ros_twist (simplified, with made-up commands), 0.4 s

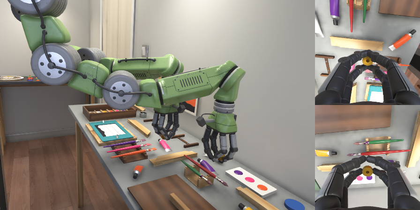R 548 -386 101, 0 1 -100, 4 100 1, 0, tips 19 -9 143, 18 5 142, -18 19 146, -18 -19 146. L 479 -181 104, 0 0 -100, -100 -9 0, 0, tips 20 3 145, 18 -4 146, -18 -2 145, -18 3 145. Base. Camera 50 -852 419, 49 84 -25, 87 -49 7

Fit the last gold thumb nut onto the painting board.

right_twist: {linear: {x: 0.007, y: 0.014, z: 0.002}, angular: {x: -0.01, y: 0.01, z: 0.00}}
right_gripper: {position: 0.000}
right_thumb: {thumb_x: 0.000, thumb_y: 0.000, thumb_z: 0.000}
right_index: {index_x: 0.000, index_y: 0.000, index_z: 0.000}
right_middle: {middle_x: 0.000, middle_y: 0.000, middle_z: 0.000}
right_ring: {ring_x: 0.000, ring_y: 0.000, ring_z: 0.000}
left_twist: {linear: {x: 0.007, y: 0.015, z: -0.001}, angular: {x: -0.01, y: 0.01, z: 0.00}}
left_gripper: {position: 0.000}
left_thumb: {thumb_x: 0.000, thumb_y: 0.000, thumb_z: 0.000}
left_index: {index_x: 0.000, index_y: 0.000, index_z: 0.000}
left_middle: {middle_x: 0.000, middle_y: 0.000, middle_z: 0.000}
left_ring: {ring_x: 0.000, ring_y: 0.000, ring_z: 0.000}
cmd_vel: {linear: {x: 0.098, y: 0.173}, angular: {z: 0.015}}
